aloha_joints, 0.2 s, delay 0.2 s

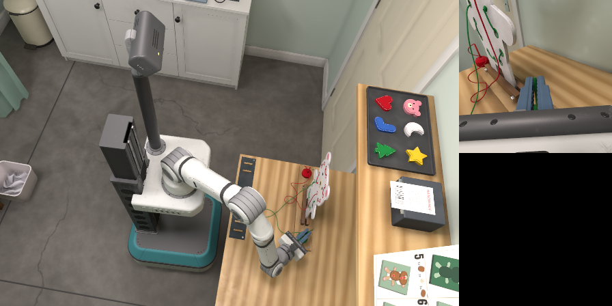R joints 38 53 105 89 77 -157, 615 -160 103, 66 72 -21, 73 -68 0, 5. Torso joints 474. Base. Camera 239 -630 1615, 1 47 -89, 99 11 7
[0.667, 0.919, 1.828, 1.561, 1.349, -2.736, 0.05, 0.474, 0.000, 0.000, 0.000]

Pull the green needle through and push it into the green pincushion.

[0.678, 0.923, 1.829, 1.526, 1.291, -2.735, 0.05, 0.474, 0.000, 0.000, 0.000]
